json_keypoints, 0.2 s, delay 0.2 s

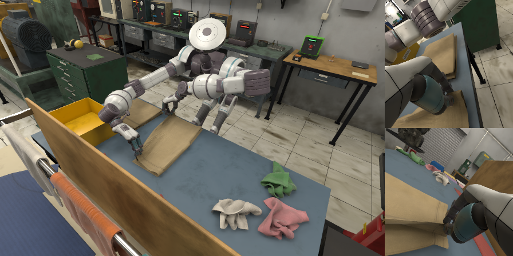R 910 90 61, 5 37 -93, 9 92 37, 0, tips 23 53 151, 30 70 154, 6 66 152. L 495 -43 45, 0 0 -100, -35 94 0, 0, tips 22 -54 151, 30 -70 154, 6 -66 153. Base. Camera 1372 750 825, -65 -45 -61, -60 80 5
{"right": {"points": [903.5, 45.3, 171.9, 908.6, 80.4, 56.8, 910.4, 98.9, 64.3], "thumb": [22.6, 53.0, 150.8], "index": [30.2, 69.9, 153.8], "middle": [6.5, 66.0, 152.0]}, "left": {"points": [495.2, -43.3, 165.4, 491.2, -33.6, 45.4, 498.1, -52.4, 45.4], "thumb": [22.3, -53.6, 150.8], "index": [29.9, -70.4, 154.3], "middle": [6.2, -66.1, 153.3]}, "base": [0.0, 0.0, 0.000]}

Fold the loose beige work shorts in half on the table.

{"right": {"points": [904.2, 41.8, 170.2, 910.2, 78.9, 55.8, 911.9, 97.2, 63.6], "thumb": [24.9, 73.1, 141.8], "index": [29.4, 53.0, 146.9], "middle": [6.7, 61.5, 149.8]}, "left": {"points": [496.4, -45.4, 160.8, 492.3, -35.9, 40.8, 499.2, -54.6, 40.8], "thumb": [24.8, -74.7, 141.5], "index": [29.1, -52.6, 147.1], "middle": [6.6, -59.6, 150.3]}, "base": [-0.4, 0.1, -0.001]}
